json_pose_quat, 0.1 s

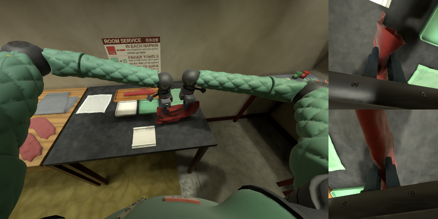R 623 -207 936, 0 0 -100, -99 -11 0, 10. L 605 -70 936, 0 0 -100, 99 12 0, 17. Base. Head -7 46. Camera 144 -13 1435, 68 -8 -72, -12 -99 0
{"right": {"position": [0.623, -0.207, 0.936], "rotation": [0.002, 0.745, -0.667, 0.000], "gripper": 0.010}, "left": {"position": [0.605, -0.070, 0.936], "rotation": [0.000, 0.664, 0.748, -0.002], "gripper": 0.017}, "base": [0.000, 0.000, 0.000], "head": [-0.122, 0.800]}

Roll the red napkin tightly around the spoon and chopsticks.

{"right": {"position": [0.625, -0.207, 0.936], "rotation": [0.002, 0.744, -0.668, 0.000], "gripper": 0.008}, "left": {"position": [0.607, -0.071, 0.936], "rotation": [0.000, 0.665, 0.747, -0.003], "gripper": 0.014}, "head": [-0.123, 0.800]}
